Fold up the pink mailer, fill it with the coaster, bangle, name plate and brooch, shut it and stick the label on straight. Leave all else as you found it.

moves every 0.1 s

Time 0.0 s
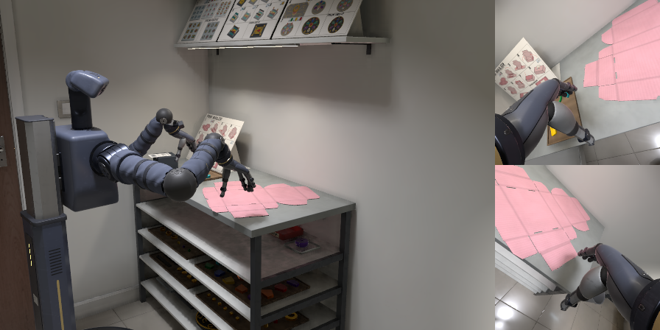C514 R493627653500600500574500568096t515488623i521606624m504606625r487607622l472604602e459595559 L435619757500600500426500432096t515512623i521394624m504394625r487393622l472396602e362624763

hold
R500498500 L500498500
R500494500e500494500 L500494500e500494500
R500489500e500487500 L500489500e499489500
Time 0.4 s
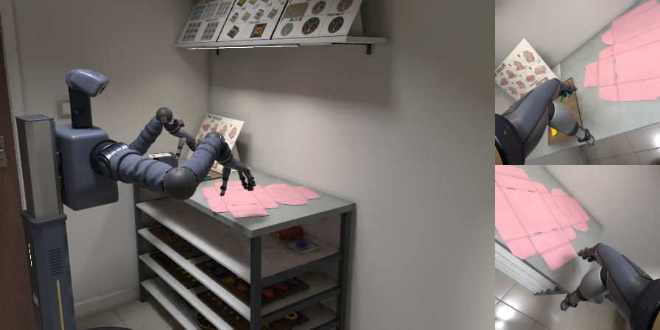C514 R493625653500600500574500568096t515488623i521606624m504606625r487607622l472604602e459594559 L435617757500600500426500432096t515512623i521394624m504394625r487393622l472396602e362623763

R499484500e500482500 L499484500e499484500
R499479500e500482501 L499479500e500480500
R500474500e501483502 L500475500e502476500
R500474500e502484502 L500474500e502476500
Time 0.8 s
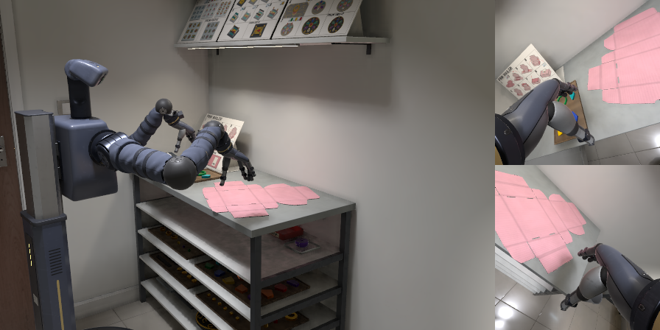C514 R493615653500600500574500568096t515488623i521606624m504606625r487607622l472604602e459586559 L435607757500600500426500432096t515512623i521394624m504394625r487393622l472396602e362614763

R500476500e501482501 L500476500e501477500
R500479500e500479500 L500478500e500478500
R500480500e500477500 L500480500e500479500
R500479500e500479500 L500480500e500480500
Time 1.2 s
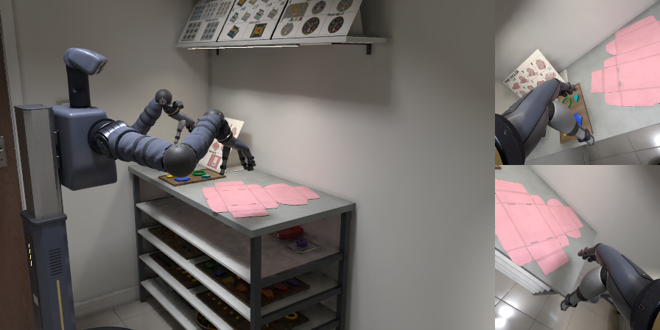C514 R493606653500600500574500568096t515488623i521606624m504606625r487607622l472604602e459577560 L435597757500600500426500432096t515512623i521394624m504394625r487393622l472396602e362604763

R500478500e500481500 L500479500e500479500
R499479500e500479500 L500478500e500479500
R499480500e500479500 L499479500e500479500
R500479500e500480500 L499480500e500480500
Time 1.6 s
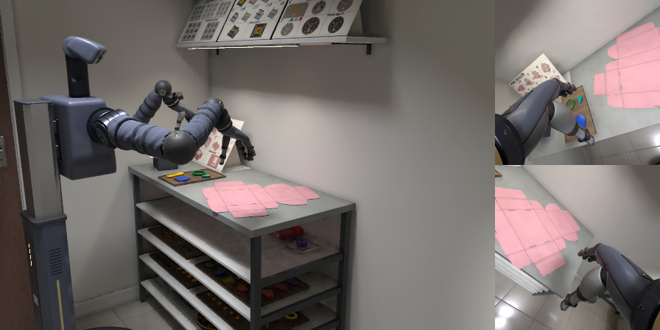C514 R493597653500600500574500568096t515488623i521606624m504606625r487607622l472604602e459568560 L435589757500600500426500432096t515512623i521394624m504394625r487393622l472396602e362595763

R500481500e500479500 L500481500e499481500
R500481500e500478500 L500480500e500480500
R500480500e500480500 L500480500e500480500
R500479500e500481500 L500480500e500480500
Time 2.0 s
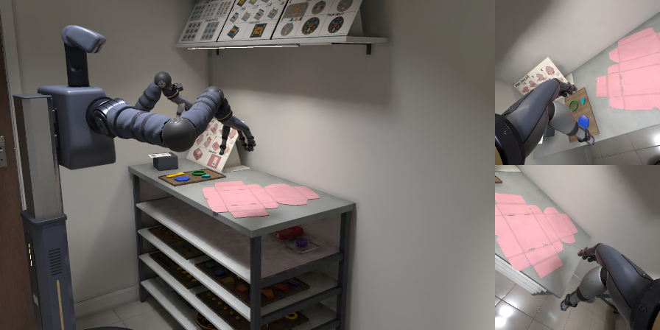C514 R493587653500600500574500568096t515488623i521606624m504606625r487607622l472604602e459559560 L435579757500600500426500432096t515512623i521394624m504394625r487393622l472396602e362586763

R500480500e500479500 L500481500e500480500
R500481500e500480500 L499481500e500481500
R500482501e500480500 L499482500e499482500
R499487501e498475498 L500486500e497484500
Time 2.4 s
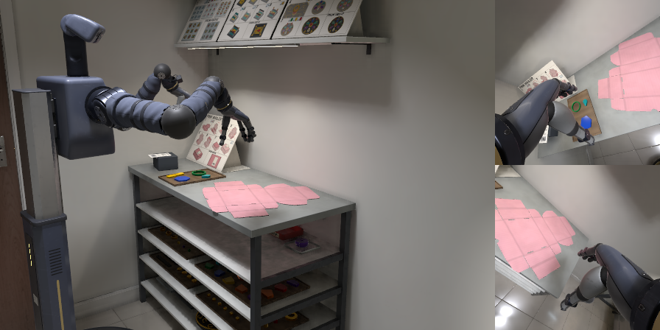C514 R493579653500600500574500568096t515488623i521606624m504606625r487607622l472604602e459550560 L435571757500600500426500432096t515512623i521394624m504394625r487393622l472396602e362577763

R499492500e498482498 L500493500e498491499
Le499497500
hold
hold
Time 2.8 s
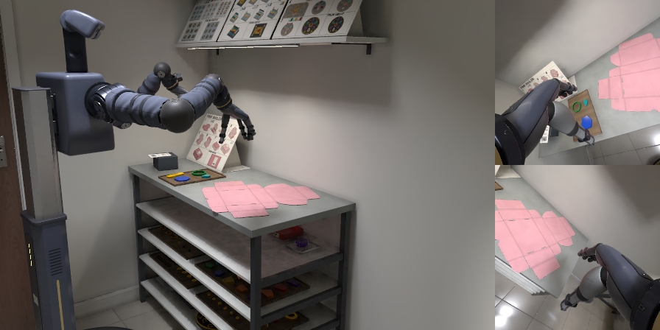C514 R493578653500600500574500568096t515488623i521606624m504606625r487607622l472604602e459545559 L435570757500600500426500432096t515512623i521394624m504394625r487393622l472396602e361575763

hold
hold
B502500497
R500500500 B511500486
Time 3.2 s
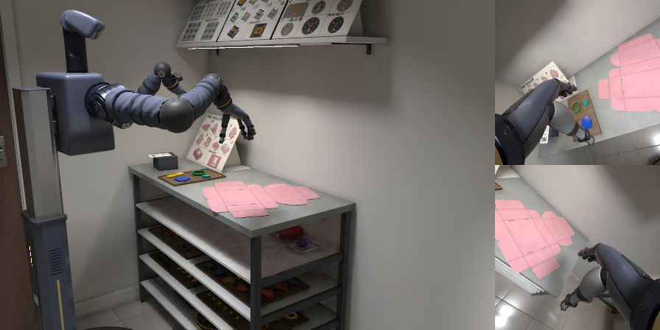C514 R493578653500600500574500567096t515488623i521606624m504606625r487607622l472604602e459545559 L436569757500600500426500433096t515512623i521394624m504394625r487393622l472396602e362575764

B525499469
R504502501 L505501501 B539498453
R507503501 B547498443
B551497439
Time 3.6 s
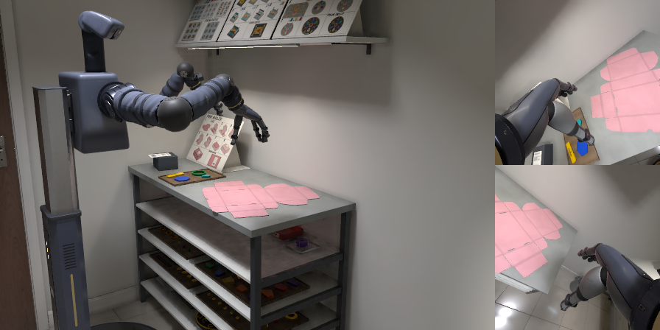C514 R508578642500600500583500555096t515488623i521606624m504606625r487607622l472604602e458544554 L466570754500600500417500445096t515512623i521394624m504394625r487393622l472396602e390575770

B549497439
L498498497 B543498448
B532499462
L496498500 B519499477
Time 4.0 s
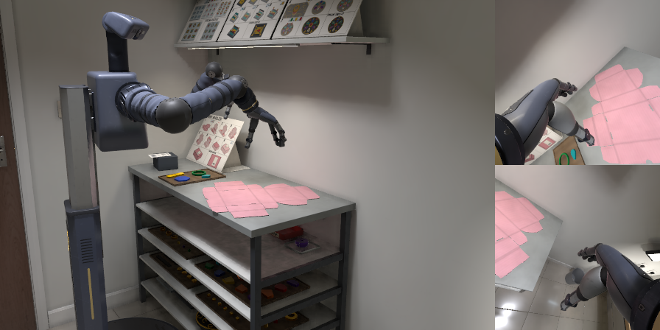C514 R519579629500600500590500543096t515488623i521606624m504606625r487607622l472604602e457544549 L495570745499600500409499458096t515512623i521394624m504394625r487393622l472396602e424575773

R496498501
L494498501
L495498501
hold
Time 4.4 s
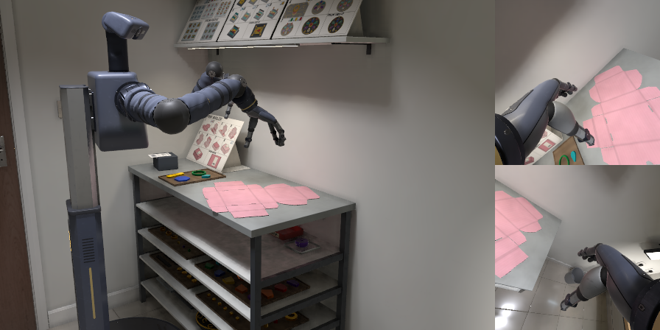C514 R518578629500600500591500542096t515488623i521606624m504606625r487607622l472604602e457545549 L494569745500600500409500458096t515512623i521394624m504394625r487393622l472396602e427575773

hold
hold
L500500500
hold
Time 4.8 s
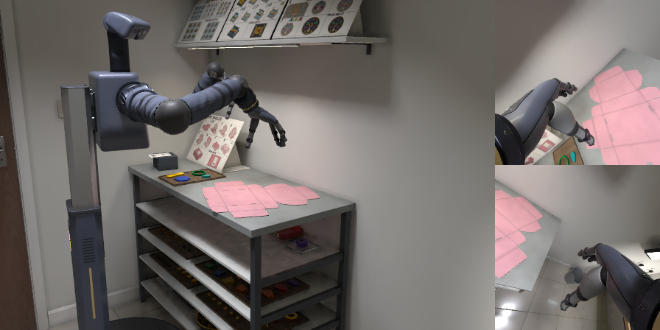C514 R519578629500600500591500542096t515488623i521606624m504606625r487607622l472604602e457545549 L495570745500600500409500458096t515512623i521394624m504394625r487393622l472396602e427575773

hold
hold
hold
Li498500500m500512501r500507501l500501501
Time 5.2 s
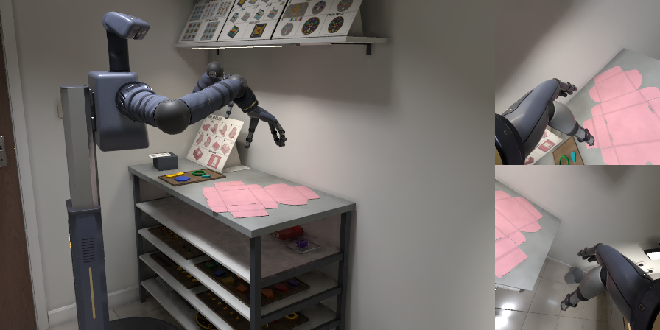C514 R519578629500600500591500542096t515488623i521606624m504606625r487607622l472604602e457545549 L495570745500600500409500458096t515512623i521394624m504394625r487393622l472396602e427575773

Li496500500m500543488r500533498l502518507
Li495500500m501558464r502561474l505549500
Lm502544455r502555453l507562474
Li498500500m502520466r504530452l505543454
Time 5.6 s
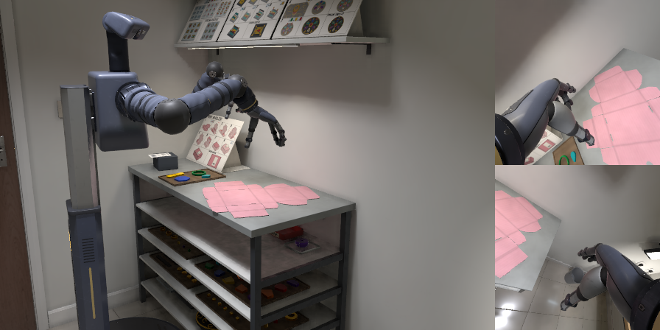C514 R519578629500600500591500542096t515488623i521606624m504606625r487607622l472604602e457545549 L495569745500600500409500458072t515512623i516396624m505454586r490458587l477456591e427575773

Lm501505485r502505472
Lm500502493r500501488l501500480
Lm500500495r500500495
Rm500499500 Ll501500496
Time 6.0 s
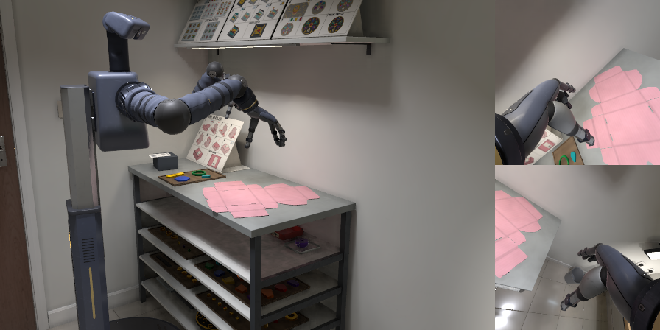C514 R519578629500600500591500542096t515488623i521606624m504606625r487607622l472604602e457545549 L495570745500600500409500458072t515512623i515394624m506456575r490460567l479461561e427575773

Ri498500500m500488501r500494501l500499500 Ll500500498
Ri496500500m500457488r500467498l502482507
Ri495500500m501442464r502438474l505451500
Rm502456455r502445453l507438474
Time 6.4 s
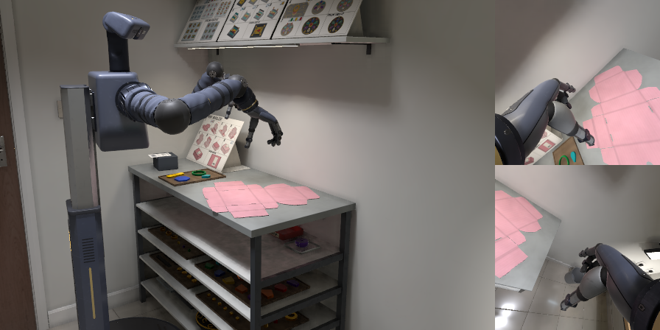C514 R519578629500600500591500542076t515488623i517605624m505553602r487555609l474568608e457545549 L495570745500600500409500458072t515512623i515394624m506456574r490460567l479461560e427575773

Ri498500500m502480465r503470452l505456455
Rm501495485r501493472l503484459
Rm501498493r500499491l500499480
Rm500500496r500500498l500501494
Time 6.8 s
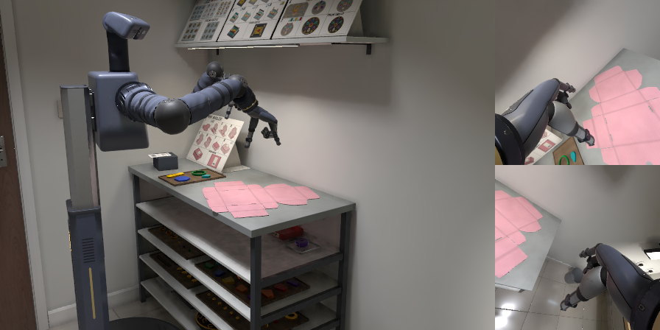C514 R519578629500600500591500542072t515488623i516605624m506543577r490540570l478538561e457545549 L495570745500600500409500458072t515512623i515394624m506456574r490460567l479461560e427575773

R499502503500499500500r500500498l501500498 L500502501500501500500
R498507509500496500500l501501499 L499506502500504500500e494501506
R496513517500492500500m500500499r500500498 L498511504500507500500e487501514
R493521527500488500500r500500498 L497517506500512500500e481505517
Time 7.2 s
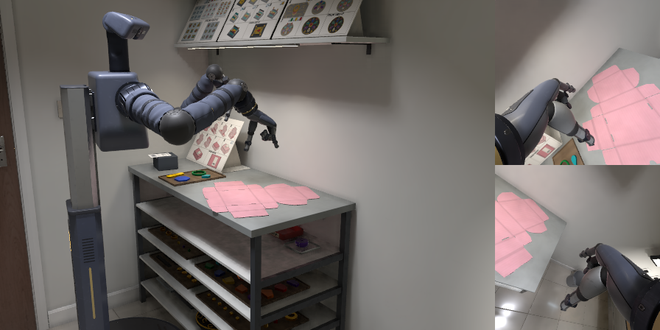C514 R517582634500600500587500550072t515488623i515606624m506544574r490540568l479539560e460552551 L494573746500600500406500466072t515512623i515394624m506456574r490460567l479461560e424575776

R492527535500485500500 L496523507500515500500e477511515
R491530539500483500500 L496525508500516500500
R491531540500483500500r500501499 L496525508499517500500
R491531540500483500500 L496526508499518500500
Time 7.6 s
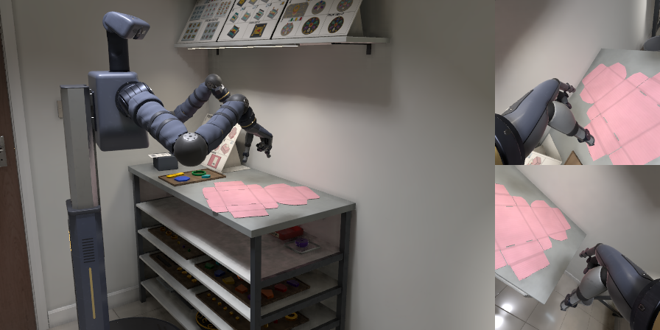C514 R513596651500600500571501570072t515488623i515606624m506544574r490540567l479539560e467570561 L492584750500600500400500491072t515512623i515394624m506456574r490460567l479461560e414581782

R491531539500483500500 L496526508500517499500
R490531539500482500500 L496526509500517499500
R490531539501482499500 L496526508500517500500e481514502
R491531540501483499500 L496526508500517500500e483513501
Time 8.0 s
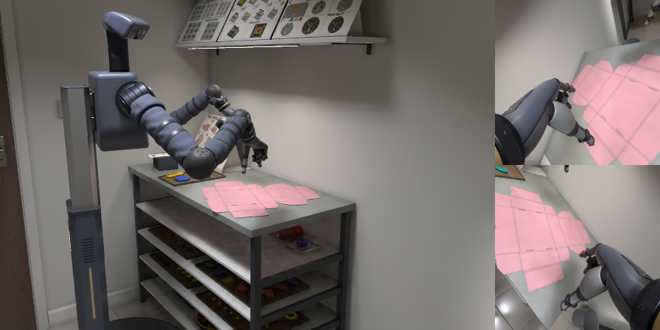C514 R509610669500600500549500587072t515488623i515606624m506544574r490540566l479539560e471583574 L491596753500600500402500518072t515512623i515394624m506456574r490460567l479461560e404586784

R491531539500483500500 L496526508500517500500
R491531539500483500500 L496525508500517500500
R490531539501483500500 L496526508499518500500
R491532538501483500500 L496526508499518500500
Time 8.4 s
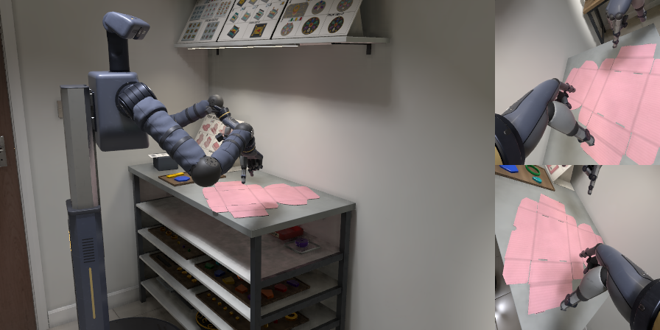C514 R504624686500600500524500597072t515488623i515606624m506544574r490540566l479539560e474592588 L489608757500600500410500543072t515512623i515394624m506456574r490460567l479461560e398589786

R492534532500486500500 L496526508500517500500
R494536522500490500500 L496526508500517500500
R497534513501494500500 L496526507500517500500
R498526505 L496525507500517500500
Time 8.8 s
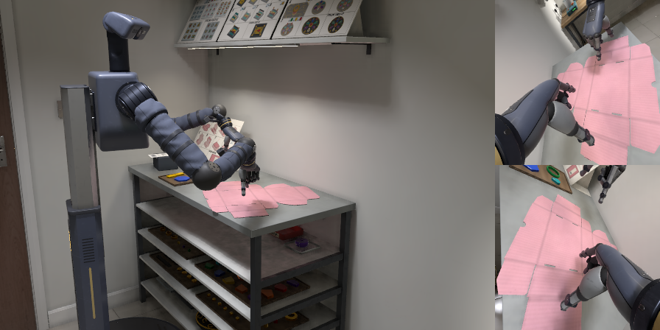C514 R502639695499600500511500599072t515488623i515606624m506544574r490540566l479539560e473598597 L487619760500600500424500565072t515512623i515394624m506456574r490460567l479461560e395591786

R499516500 L496526507500517500500
R500507499 L496527507500517500500
L496530506500514500500
L498534505500510500500
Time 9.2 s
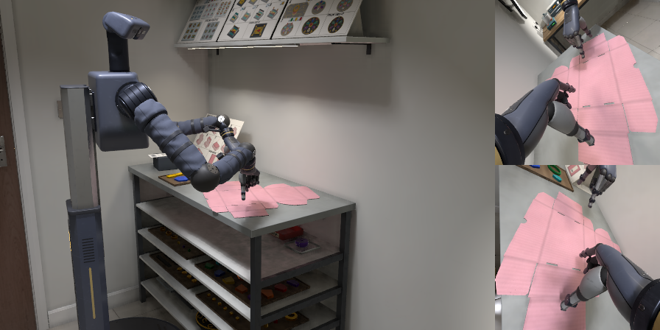C514 R502642695500600500511500599072t515488623i515606624m506544574r490540566l479539560e472599598 L486632763500600499441500581072t515512623i515394624m506456574r490460567l479461560e396592784

L499532503500506500500
L499525501
L499516500501501499500
L500507500
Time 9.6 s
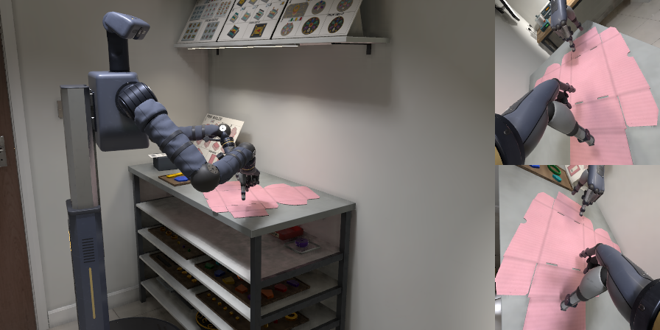C514 R502642695500600500511500599072t515488623i515606624m506544574r490540566l479539560e472599598 L485642764500600500445500583072t515512623i515394624m506456574r490460567l479461560e397595781

L500501500
hold
hold
R500510499 L500509499
R500520499 L500519498
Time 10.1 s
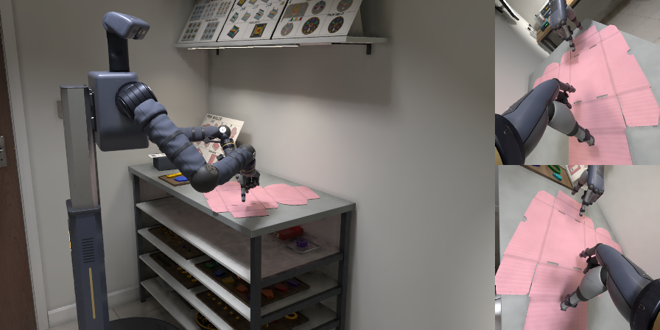C514 R502645695499600500511500599072t515488623i515606624m506544574r490540566l479539560e471600598 L485645763500600500445500583072t515512623i515394624m506456574r490460567l479461560e397596781

R500524499 L501524498
R501522499 L501523499
R500516499 L500517499
R500509500 L500509500
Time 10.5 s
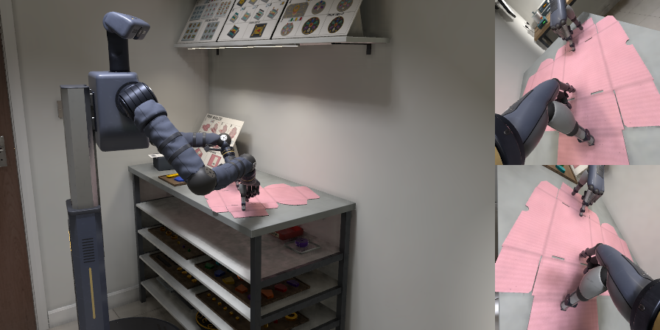C514 R502653694499600500511500599072t515488623i515606624m506544574r490540566l479539560e469602598 L486654763500600500445500583072t515512623i515394624m506456574r490460567l479461560e397598778

hold
hold
hold
R500502500 L500503500
R500504500 L500504500
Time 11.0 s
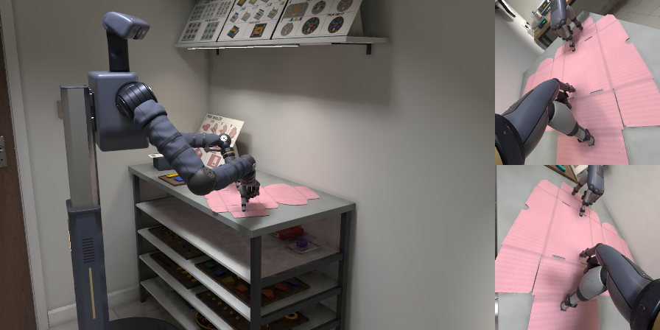C514 R502654694500600500511500599072t515487623i515606624m506544574r490540566l479539560e469602598 L486654763500600500445500583073t515513623i515394624m506456574r490460567l479461560e398599777

hold
hold
L500504500
R500503499
Rt501501501
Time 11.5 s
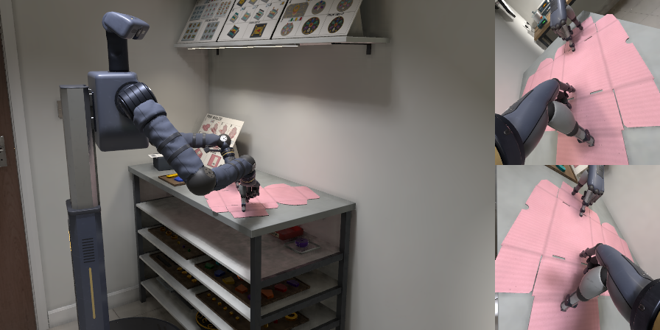C514 R502654694500600500511500599073t515487623i515606624m506544574r490540566l479539560e469602599 L486654763501600500445500583073t515513623i515394624m506456574r490460567l479461560e398599777

R501504498500499500500 L499504498500499501500t501499500
R503505496500498500500 L499505496500498501500
R506505493500497500500 L498505492499497500500t501498501
R508505489500496500500t499501500 L498505488500496500500t503497501
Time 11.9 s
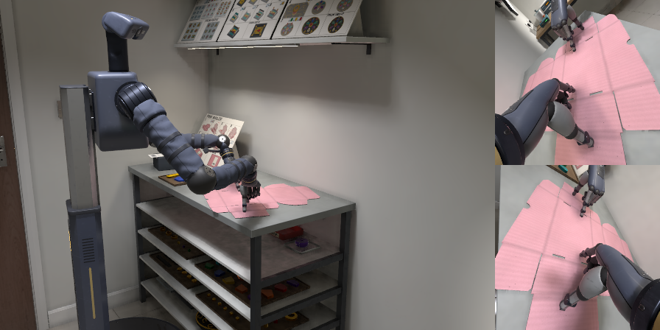C514 R504654693500600500508500600072t517488623i516606623m506544574r490540566l479539560e470602598 L485654761501600500442501581074t513514622i515395624m506456574r490460567l479461560e396599777

R511505486500495500500t498501500 L498504484500495501500
R513505484500494500500 L497504481500494501500t503496502
R513505484500494500500 L497505480500494501500
R513505485500494501500 L496505481500494500500t503496501
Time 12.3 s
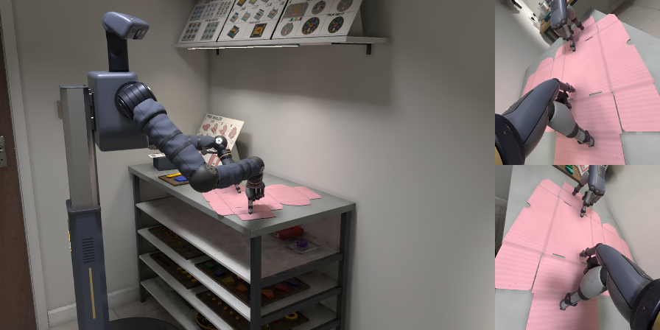C514 R508654687500600500499500600072t517488623i515607623m506544574r490540566l479539560e471599596 L484654753501600500435500576074t514513622i515394623m506456574r490460567l479461560e393602776

R512505486500495501500i499498501 L497504483500495500500
R510505489500495500500 L498504486499496501500t503496501
R507505491 L499505490499497501500i501502501
R505504493500498500500i500498501 L499504493500498501500t502496501
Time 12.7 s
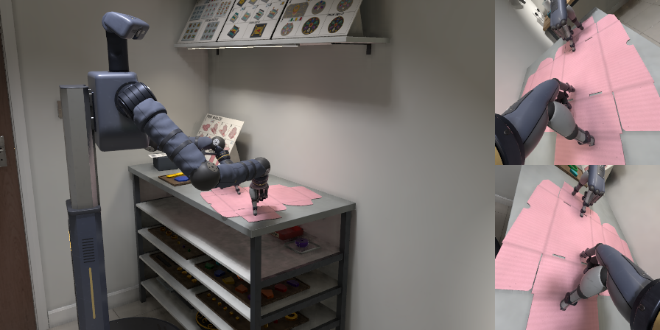C514 R512654684500600500493500600071t516488623i515606624m506544574r490540566l479539560e473598595 L484654748500600500431500572073t516513622i515393623m506456574r490460567l479461560e391604775

R503499495t498500500 L499499496500499500500
R502494497t497502500i500496501 L499494498t501493502i501505502
R503494500t498503500 L501493501t501495501
R504495501501499500500t500504501i500497501 L502495502499501500500t499497501i500504501
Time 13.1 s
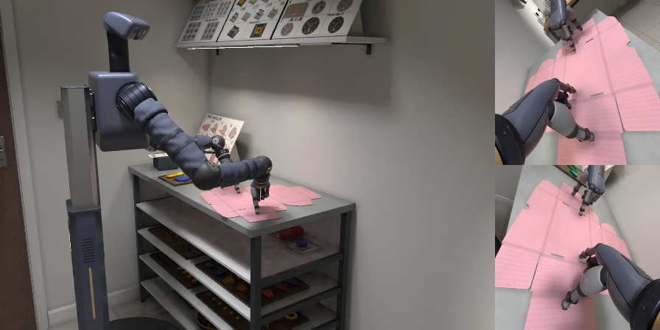C514 R513652683500600500492500600067t514490623i515602625m506544574r490540566l479539560e473597594 L484652747500600500431500572064t517506624i516398625m506456574r490460567l479461560e391604775

R505497501501497500500 L504497504499502500500t498500500
R507497501501497500500t501504501i500497500 L506497505499503499500t498499500i499503500
R509497502501497501500t500505502i500492502r500500499l500500499 L508497506499503499500t499494501i499504501r500500499
R510497501501497501500t500502500i500498500 L508497506499503499500t500496500i500504500
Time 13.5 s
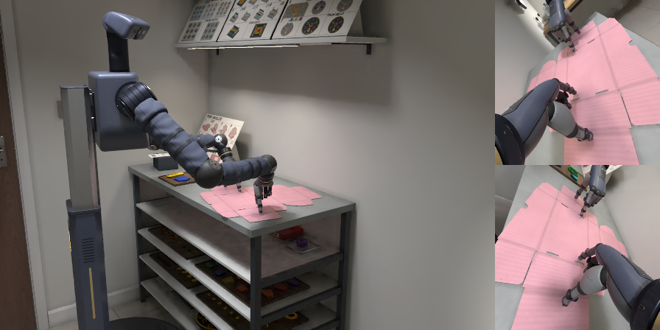C514 R516651684499600502488498599059t515496625i515596626m506544574r490540566l479539560e475596597 L487651750501600499434502575059t515503625i515402626m506456574r490460566l479461560e393602775

R510497501502497500500t500502500i500498500 L508497505499503499500t500494501i500506501m500500499
R509497501502497500500i500499499 L507497506499503499500t500487501i500513501m500500497r500500497l500500498
R509497502501497500500i500497499 L507497506499503499500t500499500i500501500m500501500r500500501l501500500
R509496502501497500500t500503499i500497500r500500501 L507497506499503499500t500493500i500506500m500500499r500500499l500500499
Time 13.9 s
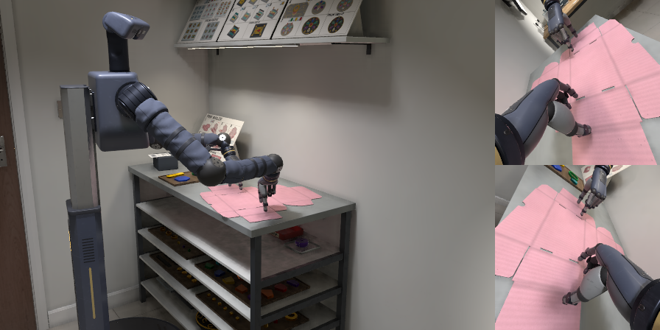C514 R520649685499600504483496598056t515497625i515593625m506544574r490540566l479539559e477595600 L490650752503600497437504578047t515496625i515410627m506457573r490460565l479461559e397601775

R509497502501496500500i500496500 L508497506499503499500t500503499i500496499m500500502r500500502l500500501
R510497501501496500500t500504500i500495497 L508497506499503499500t500500498i500500499
R510497501501497500500t500504499 L507496506499504499500t500500495i500500496r500500501
R509497501501497500500t500504498i500495492 L507496506499504499500t500497494i500502496
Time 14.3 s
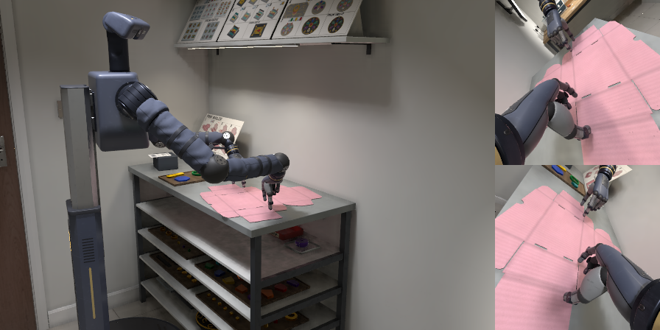C514 R525648685498600506478494597048t515503624i515588623m506544574r490540566l479539559e479594604 L493648755504600495442506581045t516494622i515412624m506456574r490460566l478461559e401599775

R509497501502497500500t500505496i500497494 L507497506499503500500t500496493i500504492
R510497501502497500500t500505493i500496492 L508497506499503500500t500493500i500507499m500500499r500500499l501500499
R510498502501497501500t500504493 L508498506499503499500t500499499i500502496m500500499r499500500l501500500
R511499502501498500500t500504492i500496493 L508500507499502499500t500496492i500503493m501500500r500500501
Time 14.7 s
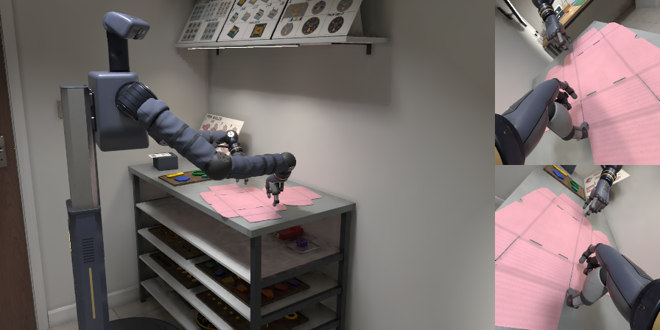C514 R529647686497600508473492596039t515509617i515582614m506544574r490540566l479539559e481593608 L497647758505600493446508584038t516489619i515417619m506456574r490460566l479461559e406597774

R512502502500499500500t500505491 L509502508t500499492m500500501r500500501l500500501
R513504502500499500500t500504499i500496500r500500499 L511503508500501500500t499498492i500503492
R513505502t500511499i501490498m500500497r500500497l500500498 L511506508t500497497i500502498r500500499
R513506502t500502499i500498499m500500501r500500499l500500501 L511506508t500493499i501507498m500500498r500500497l500500498
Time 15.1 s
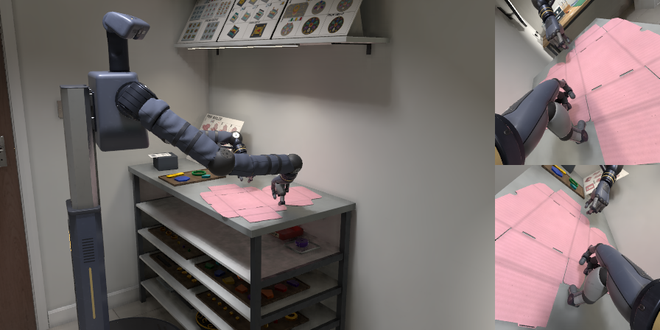C514 R535649687497600508472491596026t515517613i516574610m506544573r490540565l479539558e484591615 L501649761504600492447509584032t515486610i515421611m506456575r490460566l479461560e413594772

R510505501t501507497i501495497m500500499r500500499l500500499 L508505507t501498497i501501497m500500499r500500499l501500500
R507503501t501497496i500505498m500500502r500500502l500500501 L505503504t500498500i500503499l500500499
Rt501498496r500500501 Lt500494499i500506498m500500497r500499498l500500498
Rt500496497m500500501 Lt500502499i500498499m500500501r500500501l500500501
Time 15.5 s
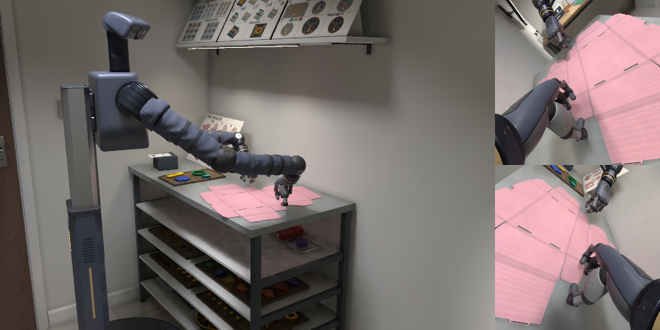C514 R537650688497600508472491596029t516517608i516578608m506543574r490540566l478539559e485589619 L503650763504600493447509584024t515480609i516427609m506456572r490459564l478461558e416592770

hold
hold
R499513500501501500500 L501513501499501499500t500502499
R498524501502502501500 L503524502498502499500
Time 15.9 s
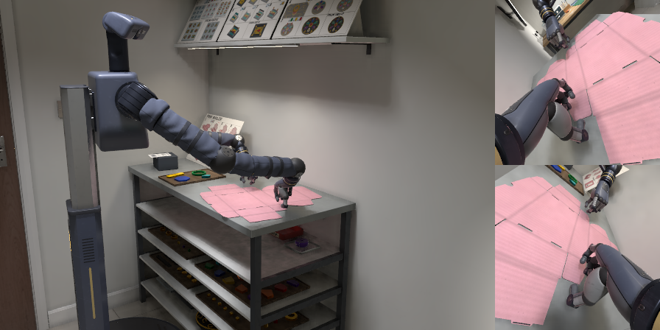C514 R537654687497600509473490596030t516516607i516578608m506544574r490540566l478539559e484590620 L503654763505600491448510585031t516485607i516421608m506456574r490460566l479461560e417592769

R498520502 L503520500
R499510503 L502510499
R497504505 L501504496
R495503507 L501503493
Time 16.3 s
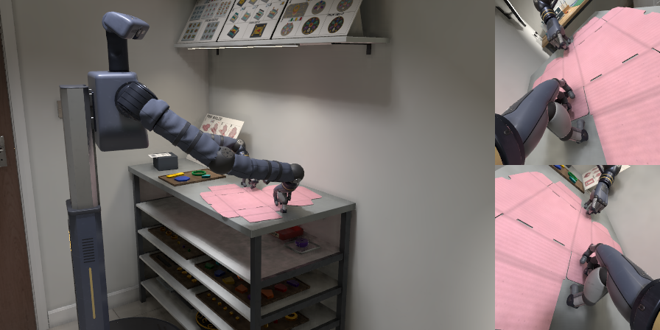C514 R536658689497599510474490596030t516516607i516578608m506544574r490540566l478539559e484591623 L505658762506599491448511585031t515484607i516421608m506456574r490460566l479461560e421591766

R496502509 L503503492500500500500
R497501509500500500500 L504501492
R499497506499502500500 L503497495501498501500
R500492504499503500500t500501500 L503492497501497501500
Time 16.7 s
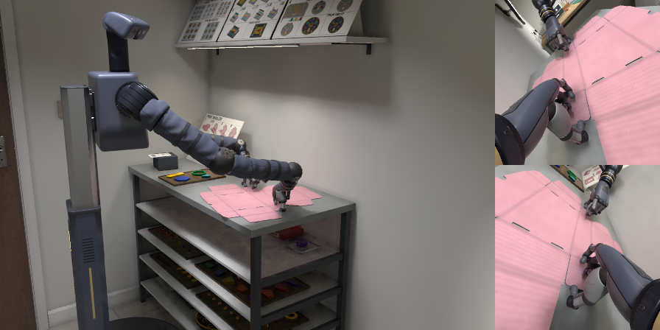C514 R536657691498600509476491597032t516514608i516578608m506544574r490540566l478539559e483592623 L506657761505600493447509584033t515486608i516421608m506456574r490460566l479461560e421592766

R500487504501502500500 L502487497499497500500t501498499
R498485504502501500500 L501485495498499499500
R497483506504501501500t501503499 L502484494496500497500t501497499
R496482508506501502500e500499492 L503482492494499496500
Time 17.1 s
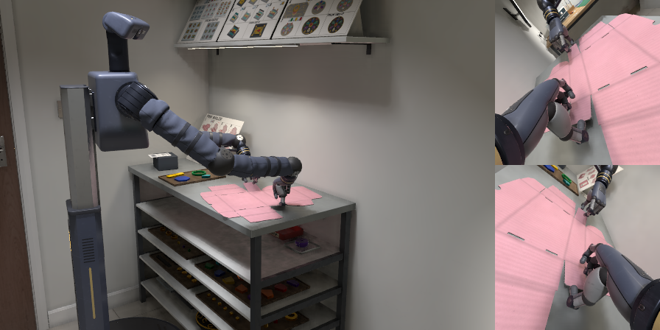C514 R535650692497599512478487597032t515514608i516578608m506544574r490540566l478539559e483592619 L507650759508599489445513583032t516486608i516421608m506456574r490460566l479461560e418592768

R496482510508502502500t501504498e499501491 L504482490493497496500
R495483513509504502500 L505483488492496495500t500497499
R494485515511505502500 L506486486491495494500t500497499e490507502
R494488516512504502500 L507489485491495494500t500497499e491508500
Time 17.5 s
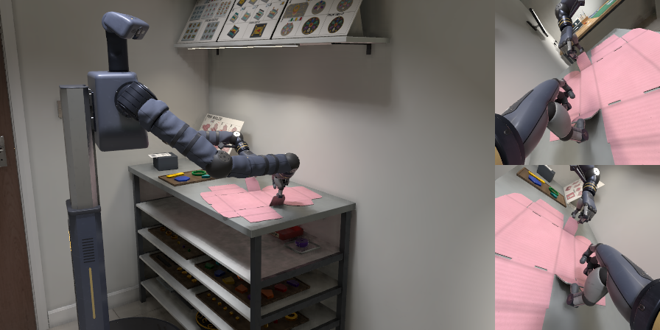C514 R534642698496596527484473595029t516517606i516578608m506544574r490540566l478539559e482593615 L509642755517596479442527577030t516484607i516421608m506456574r490460566l479461560e414595769

R495493516511504502500 L507493485491496494500
R495496517510505502500 L508496484491496494500
R494500517509505502500t500499500 L508500484493495495500t500501500
R494504517508504501500 L508504484494495496500t499502501
